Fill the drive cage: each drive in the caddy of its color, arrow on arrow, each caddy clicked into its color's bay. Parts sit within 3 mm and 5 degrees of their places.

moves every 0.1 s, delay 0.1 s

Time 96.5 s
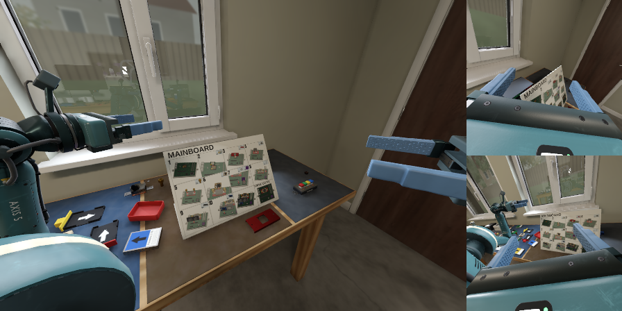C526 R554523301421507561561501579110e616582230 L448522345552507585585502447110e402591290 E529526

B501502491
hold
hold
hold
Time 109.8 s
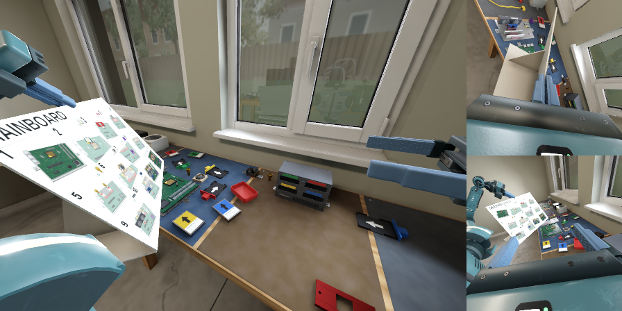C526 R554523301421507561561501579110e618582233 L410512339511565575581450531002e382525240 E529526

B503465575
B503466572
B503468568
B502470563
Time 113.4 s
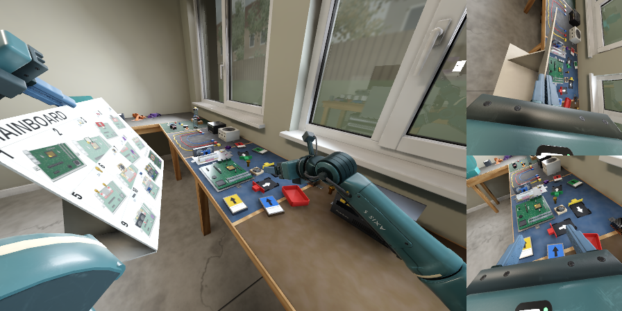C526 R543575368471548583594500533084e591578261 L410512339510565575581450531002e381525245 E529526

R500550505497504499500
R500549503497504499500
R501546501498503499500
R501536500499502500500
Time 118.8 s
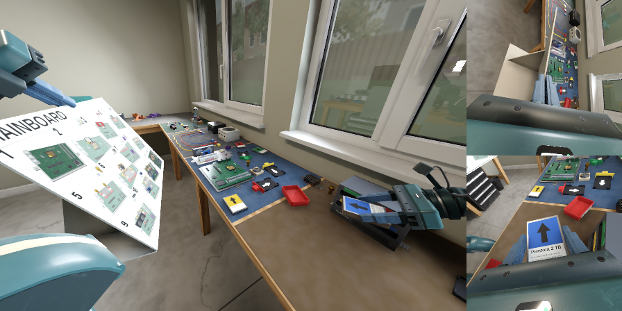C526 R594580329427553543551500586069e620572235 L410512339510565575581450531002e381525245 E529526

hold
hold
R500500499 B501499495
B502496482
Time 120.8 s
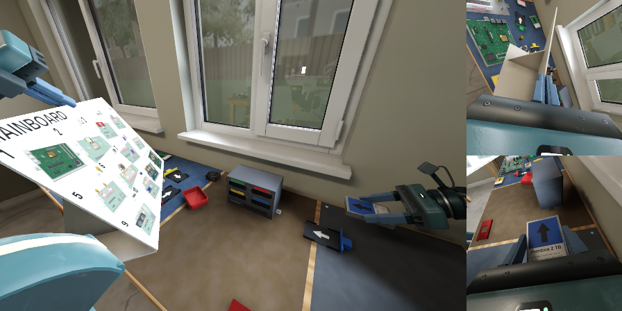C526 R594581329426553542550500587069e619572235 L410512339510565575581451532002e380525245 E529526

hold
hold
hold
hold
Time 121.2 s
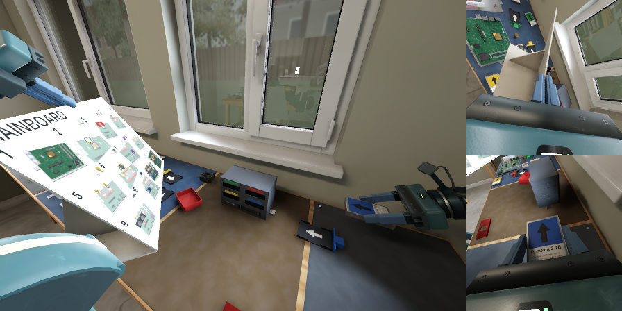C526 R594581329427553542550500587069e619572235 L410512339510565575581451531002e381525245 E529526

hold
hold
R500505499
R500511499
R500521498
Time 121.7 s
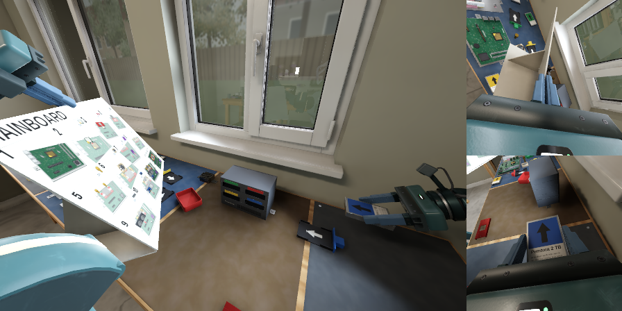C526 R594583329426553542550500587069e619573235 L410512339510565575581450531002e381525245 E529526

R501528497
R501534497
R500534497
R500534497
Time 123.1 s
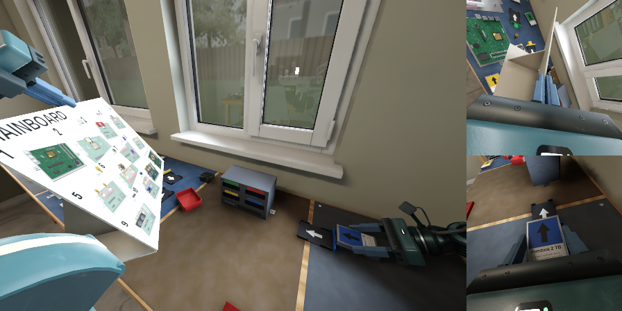C526 R594608327427554542550501587069e616583231 L410512339510565575581450531002e381525245 E529526

R479499512495500497500
R472499516493500496500
R468499518492500496500
R468500517492500496500
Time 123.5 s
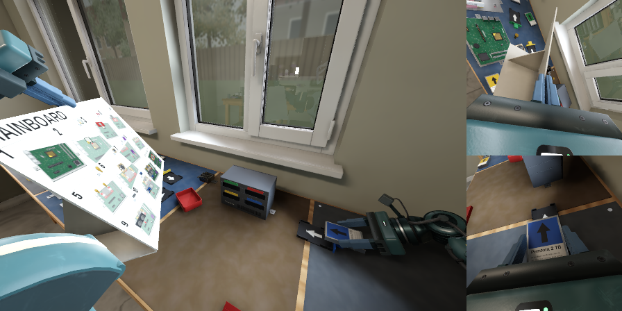C526 R584608332429560537550506586069e612581240 L410512339510565575581450531002e381525245 E529526

R473503515493500496500
R479506512494500497500
R487507507496501498500
R493506504497501498500
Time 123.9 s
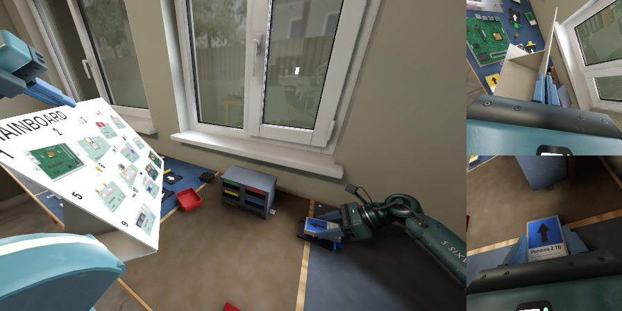C526 R573610339432567530550513586069e607578248 L410512339510565575581450531002e381525245 E529526

hold
R499501500
hold
hold
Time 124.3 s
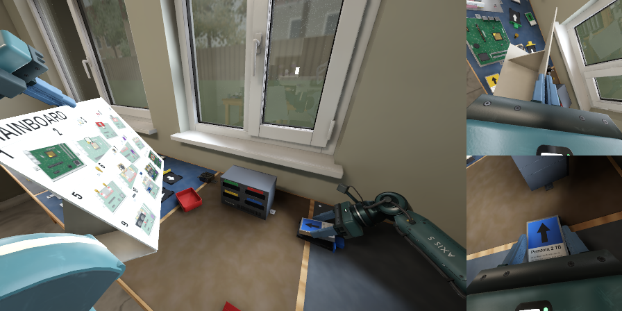C526 R572612339434569529551513585069e606578249 L410512339510565575581450531002e381525245 E529526

hold
R500501500500499500500
R500504500
R500505500
R500505499501500500500
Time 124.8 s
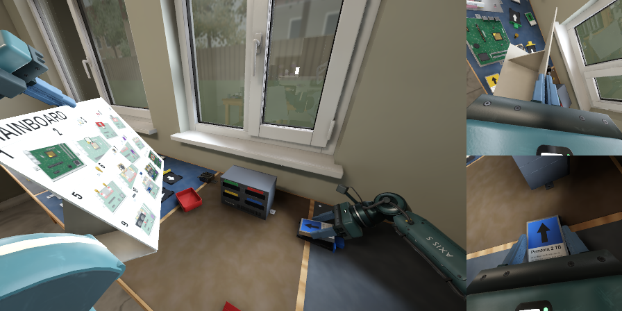C526 R572613339433569528550513585069e606579249 L410512339510565575581450531002e381525245 E529526

R500504499
R501504499
R501505500
R500499500
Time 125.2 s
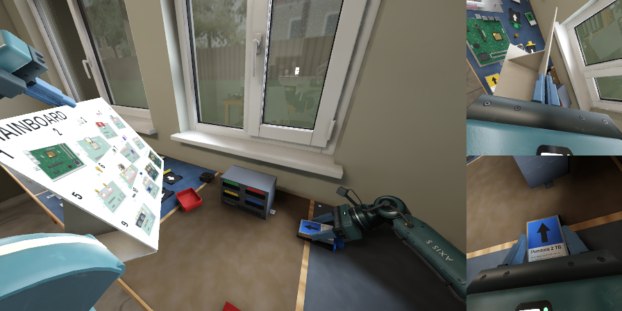C526 R572614339433568530550512586069e606580248 L410512339510565575581450531002e381525245 E529526

hold
hold
hold
hold
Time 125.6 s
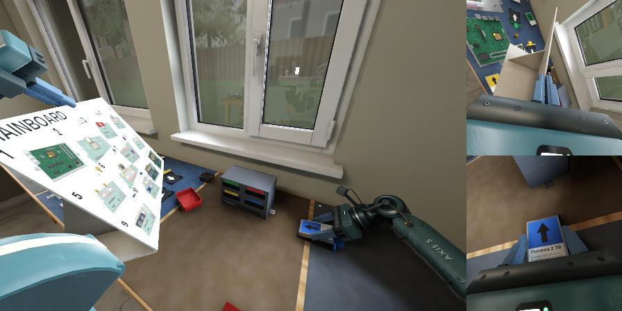C526 R572614339433569529550513585069e606579248 L410512339510565575581450531002e381525245 E529526

hold
R498499500
R496499501500500501500
R496500502501500503500
R498501502503500506500
R499501501505500508500
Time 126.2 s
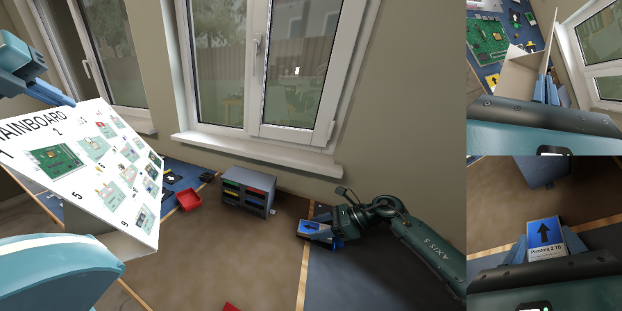C526 R570614340432567529550513585069e605580249 L410512339510565575581450531002e381525245 E529526

R499502501505500509500
R501503501505500509500
R501502501504500508500
R502501502
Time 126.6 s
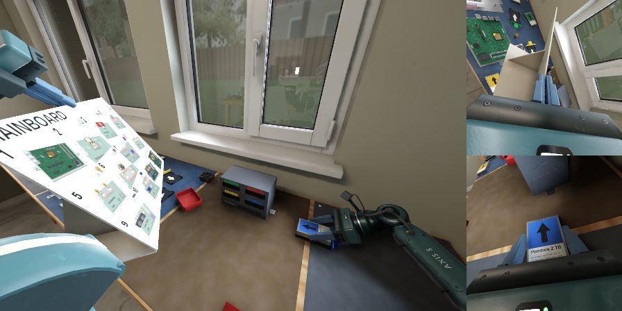C526 R570616340423554534548513587069e604584247 L410512339510565575581450531002e381525245 E529526

R501500503501500501500
R501500503503500499500
R501501502505500497500
R501501500506500497500
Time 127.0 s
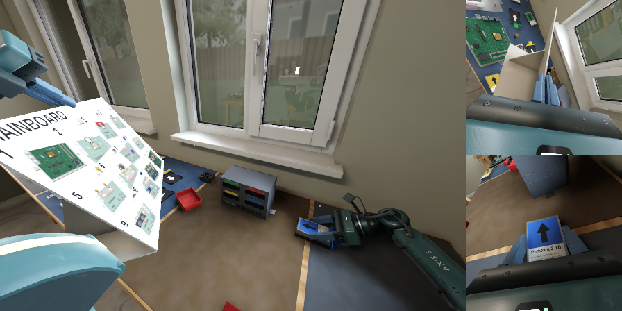C526 R571616342423552536548510587069e603585247 L410512339510565575581450531002e381525245 E529526

R501501500506500497500
R501502500505500498500
R500502500504500498500
hold
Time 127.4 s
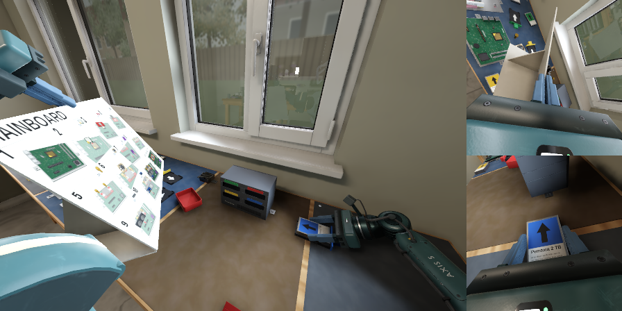C526 R571617342425552541548501588069e604586245 L410512339510565575581450531002e381525245 E529526

hold
R500501500
hold
R500499500
hold
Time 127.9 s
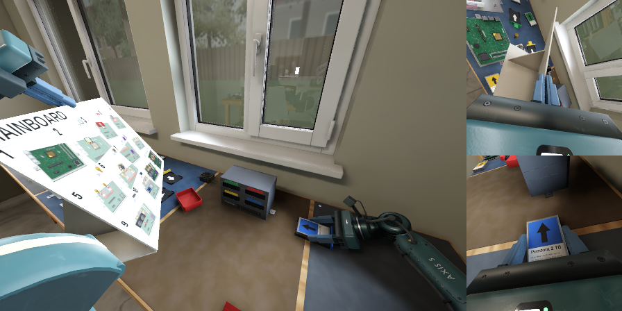C526 R571617342425553541548500588069e604586245 L410512339510565575581450531002e381525245 E529526

hold
hold
R500500500500500500511
hold
hold
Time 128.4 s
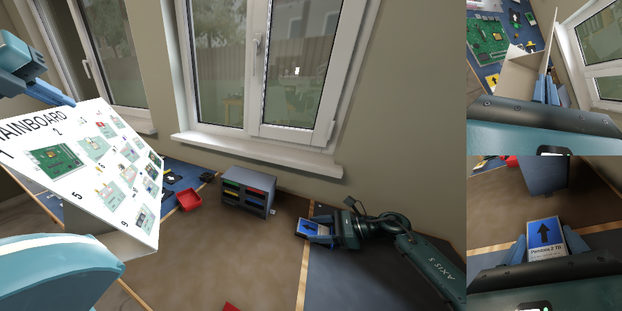C526 R571617342425553541548500588080e604586245 L410512339510565575581450531002e381525245 E529526

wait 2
R500497500
R501493499
R503486498
R506479496500500499464
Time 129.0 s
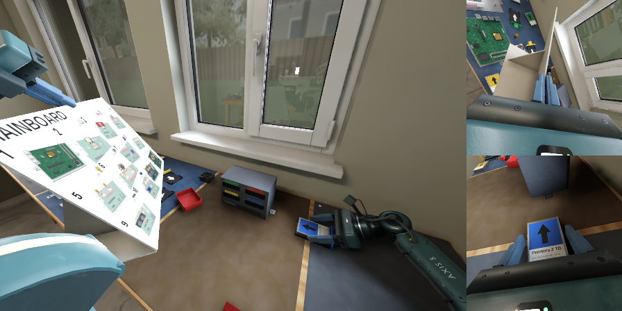C526 R571615341425553541548500588080e605585244 L410512339510565575581450531002e381525245 E529526

R512477493499500498500
R519480490499500498500
R523488488499500498500
R525496486498500498500
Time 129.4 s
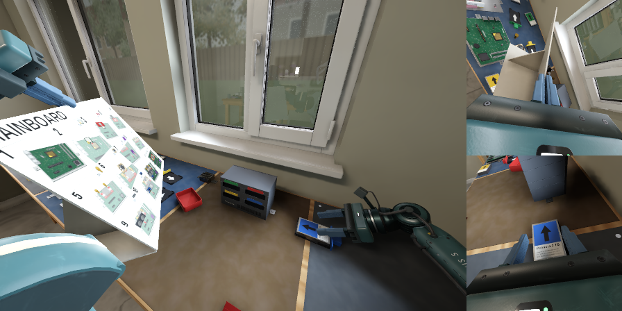C526 R578606338427555541549500587057e611582241 L410512339510565575581450531002e381525245 E529526

R524505487498499498500
R521512488499499498500
R515513491499500498500
R509511495
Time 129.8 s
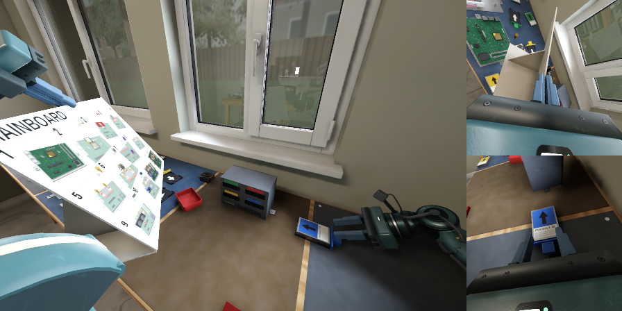C526 R587609332429558539548500588044e614581237 L410512339510565575581450531002e381525245 E529526

R504506498500500499500
hold
hold
R499504500500500500497
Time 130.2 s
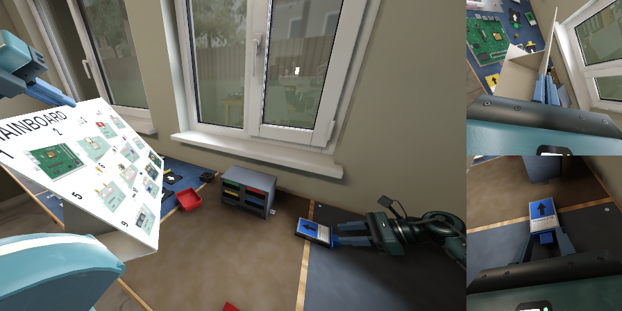C526 R589611332429559539548500588044e614581237 L410512339510565575581450531002e381525245 E529526

R498507501
R497512502
R497515502
R497513501
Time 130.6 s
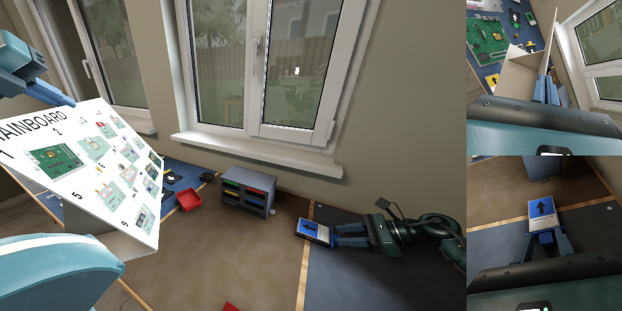C526 R588615332429559539548500588041e612583237 L410512339510565575581450531002e381525245 E529526

R498508501
R499504500
hold
R500500500
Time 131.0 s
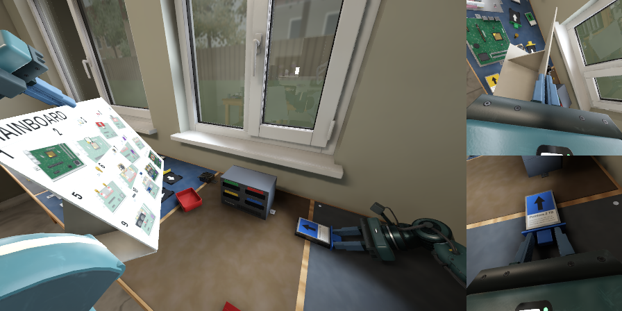C526 R587618332429559539548500588041e612584238 L410512339510565575581450531002e381525245 E529526

hold
R500500500500500500460
hold
hold
hold
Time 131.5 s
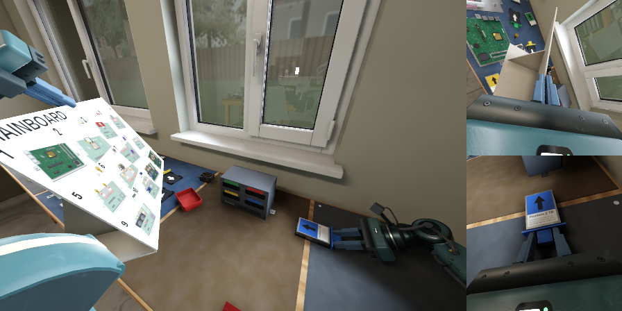C526 R587618332429559539548500588028e612584238 L410512339510565575581450531002e381525245 E529526

R500500500
hold
R500497500
R500491500
R500481500
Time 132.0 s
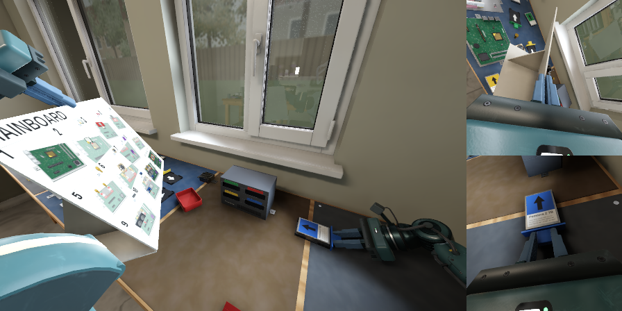C526 R587617332430560539548500588027e612583238 L410512339510565575581450531002e381525245 E529526

R500471500
R500470500
R500477499
R500486500
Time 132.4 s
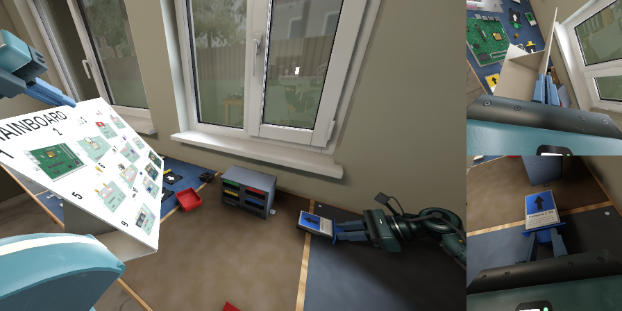C526 R587606332430560539548500588027e614579237 L410512339510565575581450531002e381525245 E529526

R500494500
R500498500
hold
R500499500501500501500
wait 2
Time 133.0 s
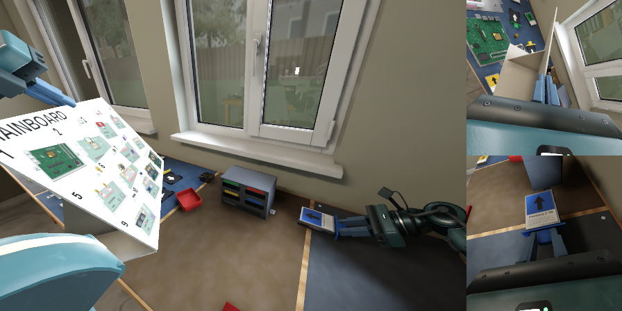C526 R587604332429559539548500588027e615579237 L410512339510565575581450531002e381525245 E529526

R499498495500502501500
R496496490500505501500
R493493482501509501500
R491491475501511501500
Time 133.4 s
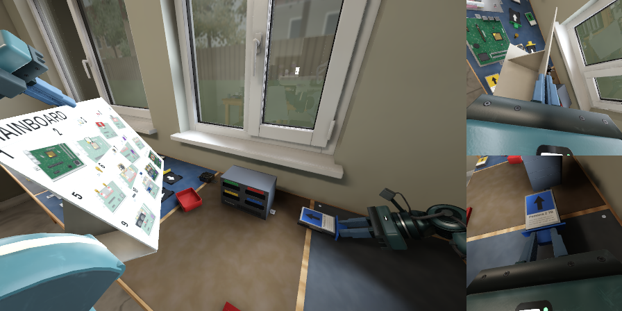C526 R586603330432559543553500585027e618581230 L410512339510565575581450531002e381525245 E529526

R490490470500513501500
R489489469500514501500
R488488468500514501500
R487488467500514501500
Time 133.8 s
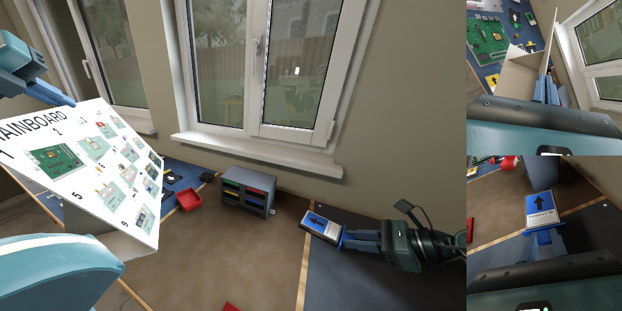C526 R582599317442559556570500572027e624580211 L410512339510565575581450531002e381525245 E529526

R487489467500514501500
R487489468500514501500
R488489469501513501500
R489490472501512501500
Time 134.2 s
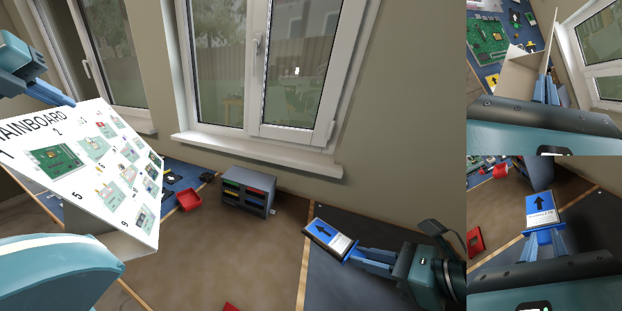C526 R576594303457559568584500554027e627575195 L410512339510565575581450531002e381525245 E529526

R492493479500509501500
R495495487500505501500
R498497494500502501500
hold
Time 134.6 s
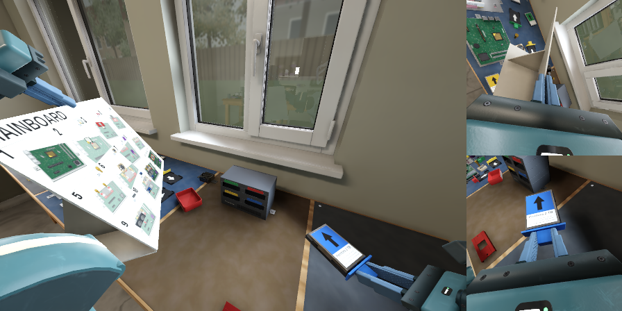C526 R573592295464559572590500544027e627572189 L410512339510565575581450531002e381525245 E529526

hold
hold
hold
B499502500
B498505499
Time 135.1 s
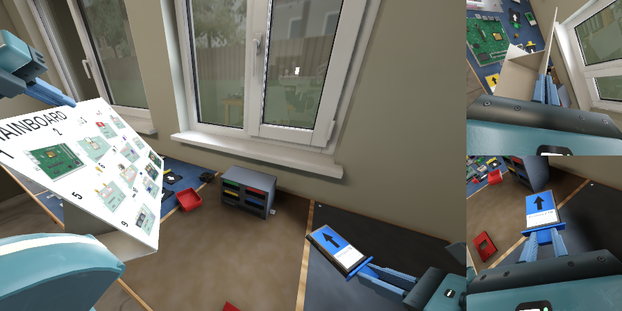C526 R573592294464559572590501544027e627572189 L410512339510565575581451531002e381525245 E529526

R499499500 B498507498
B497509498
B496511497
B496513497
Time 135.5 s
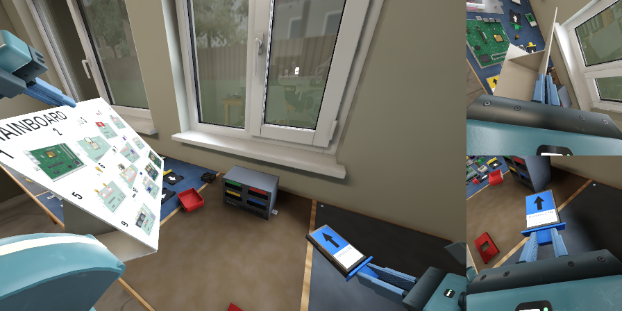C526 R573592295464559572590500544027e627572189 L410512339510565575581451531002e381525245 E529526

B495515496
B494518496
B493520495
B493521495
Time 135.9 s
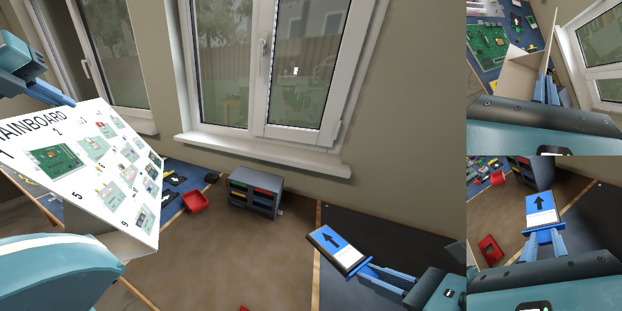C526 R573592295464559572590500544027e627572189 L410512339510565575581450531002e381525245 E529526

B492523494
B491525494
B491527494
B491529493
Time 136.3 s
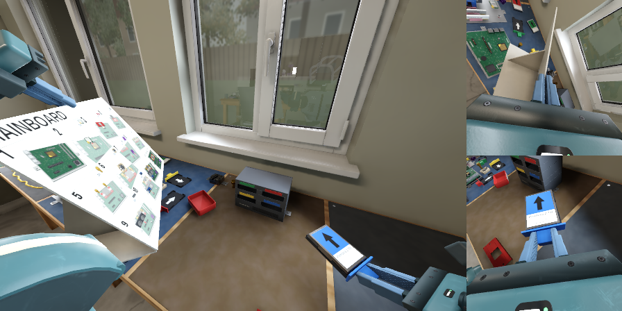C526 R573592295464559572590500544027e627572189 L410512339510565575581450531002e381525245 E529526

B490530492
B489531492
B488533492
B488534492
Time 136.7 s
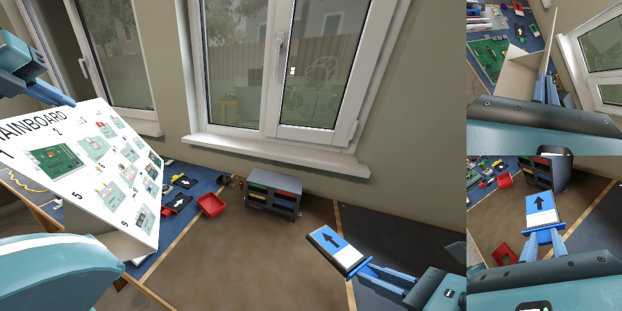C526 R573592295464559572590500544027e627572189 L410512339510565575581450531002e381525245 E529526

B489535492
B488536491
B488537491
B487538491
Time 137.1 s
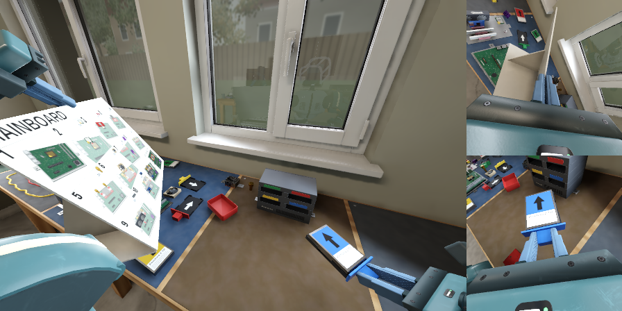C526 R573592295464559572590500544027e627572189 L410512339510565575581450531002e381525245 E529526

B487538491
B487539490
B487540490
B487540491
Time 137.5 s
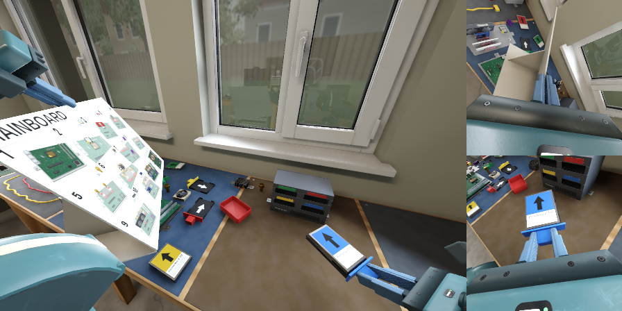C526 R573592295464559572590500544027e627572189 L410512339510565575581450531002e381525245 E529526

B486539491
B486539490
B487539490
B487540490
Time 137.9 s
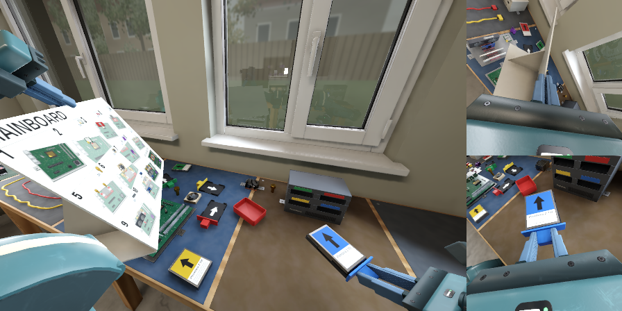C526 R573592295464559572590500544027e627572190 L410512339510565575581450531002e381525245 E529526

B487540491
B487539491
B487538491
B487537491
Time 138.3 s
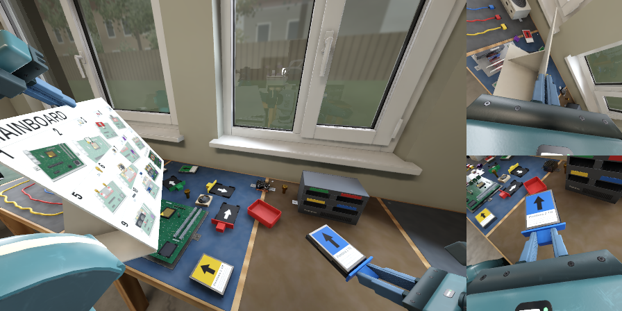C526 R573592294464559572590500544027e627572189 L410512339510565575581450531002e381525245 E529526

B488536491
B488535491
B489534491
B489533492
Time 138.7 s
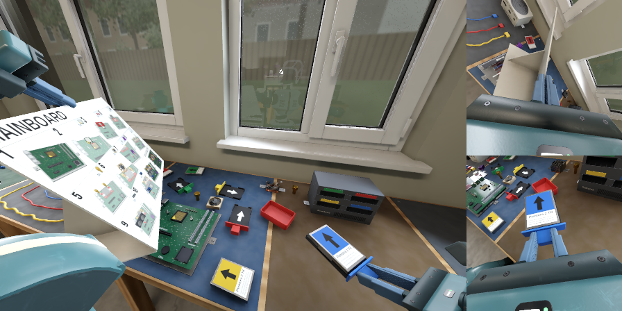C526 R573592295464559572590500544027e627572189 L410512339510565575581450531002e381525245 E529526

B489532493
B490530493
B490529493
B491527493
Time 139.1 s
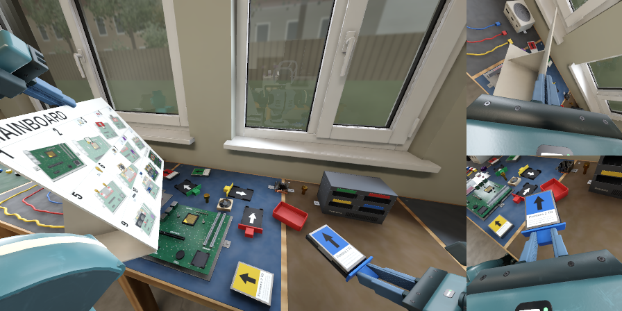C526 R573592294464559572590500544027e627572189 L410512339510565575581450531002e381525245 E529526

B491526494
B492523494
B493521495
B493520495
